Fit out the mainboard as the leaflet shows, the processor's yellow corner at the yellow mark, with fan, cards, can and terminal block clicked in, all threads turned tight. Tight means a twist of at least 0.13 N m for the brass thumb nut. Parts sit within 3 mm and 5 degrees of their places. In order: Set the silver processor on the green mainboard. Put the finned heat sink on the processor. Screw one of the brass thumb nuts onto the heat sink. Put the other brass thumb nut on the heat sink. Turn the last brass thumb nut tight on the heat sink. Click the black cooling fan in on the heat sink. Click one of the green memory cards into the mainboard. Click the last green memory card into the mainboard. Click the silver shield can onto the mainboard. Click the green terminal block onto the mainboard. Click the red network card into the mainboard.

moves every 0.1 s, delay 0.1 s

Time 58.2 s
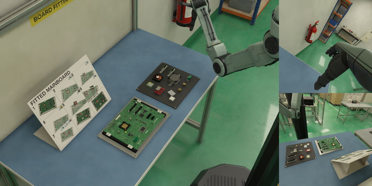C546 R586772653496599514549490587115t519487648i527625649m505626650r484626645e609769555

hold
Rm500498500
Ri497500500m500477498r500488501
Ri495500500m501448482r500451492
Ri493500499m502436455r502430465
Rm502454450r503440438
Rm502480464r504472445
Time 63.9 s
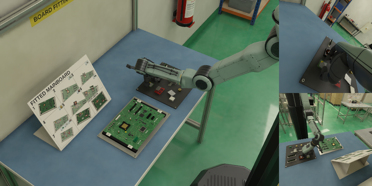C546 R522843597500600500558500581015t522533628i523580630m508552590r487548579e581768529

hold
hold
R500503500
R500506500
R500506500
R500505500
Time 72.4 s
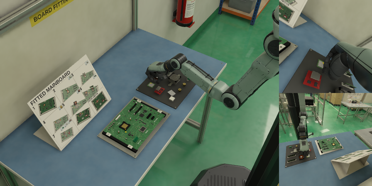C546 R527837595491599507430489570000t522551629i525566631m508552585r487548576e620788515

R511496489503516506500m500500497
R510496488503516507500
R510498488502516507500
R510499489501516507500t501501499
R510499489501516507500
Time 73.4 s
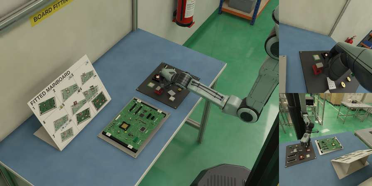C546 R538834583478596519489478597000t522550628i525566630m508552582r487549574e633792501

R509500490493517499500
R508500490492516498500
R507500490492516497500
R508501491492516496500
R508501490493516496500
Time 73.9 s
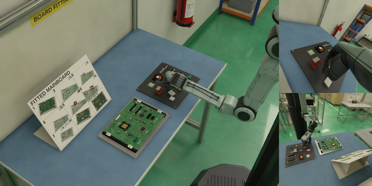C546 R543834577485598512519491598000t522551628i525566630m508552582r487549574e627791503

R509502490493516496500
R509502490493516495500
R509503489493516495500
R508504489493516495500
R510506488494517495500
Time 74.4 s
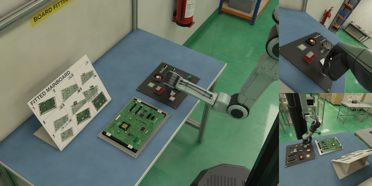C546 R548836571494600505548499588000t522551628i525566630m508552582r487549574e619790506

R509507489495516496500
R509509490496515496500
R507510492497512497500
R503510496498508499500
R501508499499504500500
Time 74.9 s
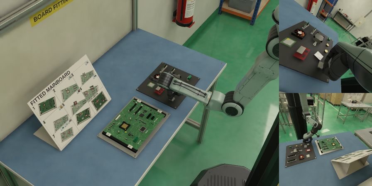C546 R553840567500600500568500573000t522551628i525566630m508552582r487549574e614788508

hold
hold
hold
R497493503500494500500t500499500i500500499
R493487506501488501500t500492500i500506500m500500503r500499502
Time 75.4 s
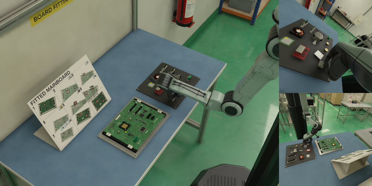C546 R552839568499600500564500577000t522550628i525567630m508552583r487549574e614788508

R491489509502485502500t500484502i499512501m500501504r500499505
R491494511503483503500t500483501i498513501m500501504r500499506
R491497511504482503500m500500505
R491497510505482504500t500495499
R491498510506483505500
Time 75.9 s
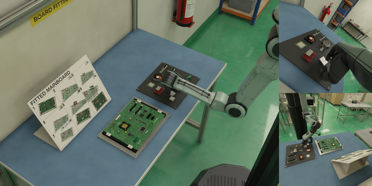C546 R547836573494600505540498592015t522532629i523580631m508553589r487548580e620790506

R492499510506483504500
R492499509506483504500
R492500509507483504500
R492500509507482504500
R492500508507482503500
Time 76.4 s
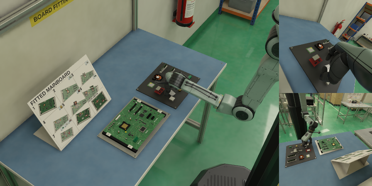C546 R542836579485598512508489599016t522532628i523581631m508552590r487548580e629791503

R492500509506483502500
R492500509506482501500
R492501509505482500500
R491501510504482498500
R491500511503482497500
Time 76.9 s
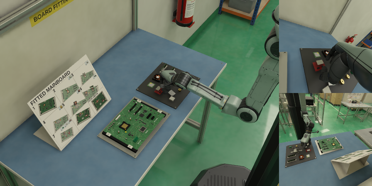C546 R537836584481597515475480595016t522532628i523581631m508552590r487548580e632791502

R491500510503482497500
R490501510501482496500
R490501511500482495500
R490500511500483495500
R491501511499483495500
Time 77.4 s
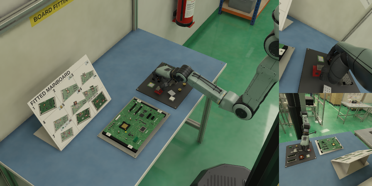C546 R532836589485598512443482580016t522532628i523581631m508552590r487548580e628791507

R490501511498482495500
R490502511498482495500
R490502512499482496500
R489503512499482496500
R489504512498483497500
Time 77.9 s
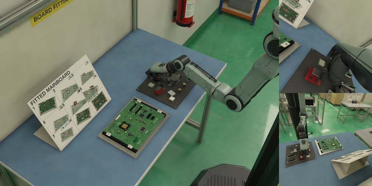C546 R526838595492600505418490556016t522532628i523581631m508552590r487548580e619788518

R490506512499484498500
R493508508500488499500
R497508504500492499500
hold
hold
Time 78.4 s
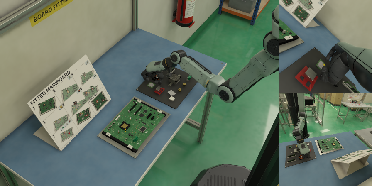C546 R523841599494600503408493539016t522532628i523581631m508552590r487548580e614784526

hold
hold
R500505501500495500500
R500508501500492500500
R500509501500494500500
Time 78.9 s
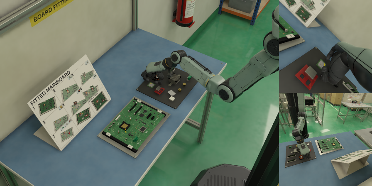C546 R523843599494600503406493533016t522532628i523581631m508552590r487548580e613784528

R500508500
R500507500
R500506499
R500503500
hold
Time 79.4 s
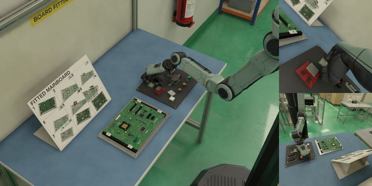C546 R523846599494600502405493531016t522532628i523581631m508552590r487548580e613783528

Rt500500501
hold
Rt500501501i501498500
Rt500505500i501495499
R500502500i501495500
Ri500495500
Rt500499500i500498499
Rt501503498i501495497m500500497r500501497
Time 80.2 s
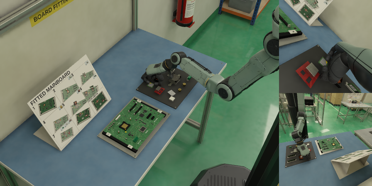C546 R523846599494600502405493531011t522535629i523578631m508552590r487548580e613783528

Rt501506497i502492496m500499496r500500496
Rt501507497
Rt501508497i501491496m500500496r500500497
Rm500500496r500500497
Rt500508498m500500496r500500497
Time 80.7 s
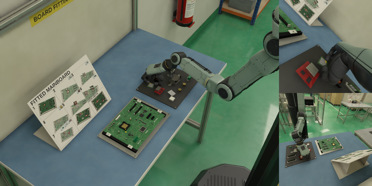C546 R523846599494600502405493531010t523535628i524577630m508552584r487549575e613783528

Rm500500496r500500497
Ri502491496m500500496r500501497
R500500499
R500491499500502500500m500501497r500501497
R501481498500505501500
